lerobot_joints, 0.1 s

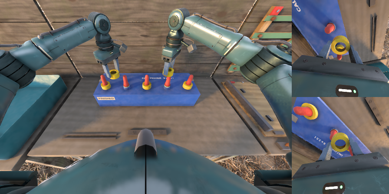R joints 92 22 -78 71 87 -102 -8, 553 -118 271, 0 1 -100, -83 55 0, 54. L joints 91 30 -79 76 88 -102 105, 548 171 260, 0 1 -100, -86 51 0, 54. Torso joints 426. Base. Head 0 48. Camera 109 0 552, 67 0 -74, 0 -100 0
{"right_j1.pos": 91.7, "right_j2.pos": 21.8, "right_j3.pos": -77.7, "right_j4.pos": 70.7, "right_j5.pos": 87.4, "right_j6.pos": -102.4, "right_j7.pos": -7.8, "right_grip.pos": 49, "left_j1.pos": 90.9, "left_j2.pos": 29.8, "left_j3.pos": -78.7, "left_j4.pos": 75.6, "left_j5.pos": 87.6, "left_j6.pos": -101.9, "left_j7.pos": 105.1, "left_grip.pos": 49, "t1.pos": 425.8, "forward.pos": 0.0, "left.pos": 0.0, "turn_left.pos": 0.0, "pan.pos": -0.1, "tilt.pos": 47.9}

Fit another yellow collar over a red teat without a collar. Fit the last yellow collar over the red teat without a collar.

{"right_j1.pos": 92.3, "right_j2.pos": 20.2, "right_j3.pos": -77.8, "right_j4.pos": 65.3, "right_j5.pos": 86.5, "right_j6.pos": -102.1, "right_j7.pos": -21.1, "right_grip.pos": 45, "left_j1.pos": 92.3, "left_j2.pos": 23.1, "left_j3.pos": -78.5, "left_j4.pos": 66.7, "left_j5.pos": 86.5, "left_j6.pos": -102.2, "left_j7.pos": 110.9, "left_grip.pos": 45, "t1.pos": 426.1, "forward.pos": 0.0, "left.pos": 0.0, "turn_left.pos": 0.0, "pan.pos": 0.0, "tilt.pos": 47.7}
